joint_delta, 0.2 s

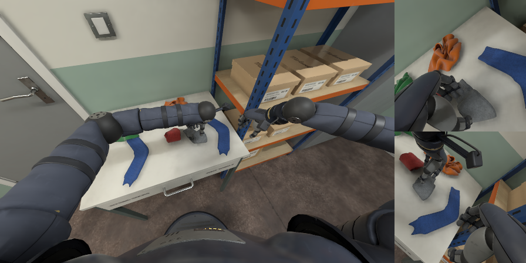R joints 79 76 -87 129 -118 53 -145, 458 -250 963, 0 0 -100, 91 42 0, 44, tips 15 17 124, 21 76 125, 4 76 125, -13 77 122, -27 79 109. L joints 74 6 -91 86 44 -93 102, 541 -50 888, -9 -4 -100, -93 -35 9, 42, tips 15 -18 125, 21 -75 125, 4 -76 125, -12 -76 122, -27 -77 109. Torso joints 704. Base. Head -5 52. Camera 125 -7 1408, 61 -5 -79, -9 -100 0

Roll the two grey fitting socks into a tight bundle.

R500500500500500501501501t500500500i500500500m500501499r500501500l500500500 L490510470534459525491501t500500500i500500500m500501500r500500500l500500500 B500500500 E500500
